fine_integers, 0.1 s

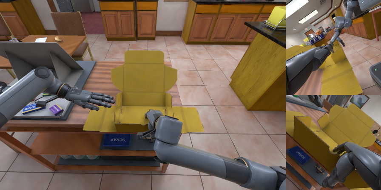R 452 -36 864, 8 6 -100, 99 15 9, 96, tips 17 -8 122, 29 106 123, 6 107 125, -18 107 121. L 492 227 923, -14 -32 -94, -9 95 -31, 28, tips 58 -103 74, 33 -143 97, 6 -153 101, -22 -145 97. Base. Head 0 45. Camera 129 1 1398, 71 0 -71, 0 -100 0
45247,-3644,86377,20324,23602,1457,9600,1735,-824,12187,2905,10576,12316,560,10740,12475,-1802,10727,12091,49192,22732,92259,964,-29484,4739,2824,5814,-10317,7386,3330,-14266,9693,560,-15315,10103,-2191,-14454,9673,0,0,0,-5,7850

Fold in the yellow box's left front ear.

45117,-3760,85443,20578,23865,995,8347,1775,-788,12194,2945,10576,12315,560,9655,12673,-1833,10748,12138,51087,17833,92451,640,-27956,5006,2827,5811,-10320,7383,3334,-14176,9735,560,-15248,10138,-2165,-14373,9748,1,0,-2,-7,7848
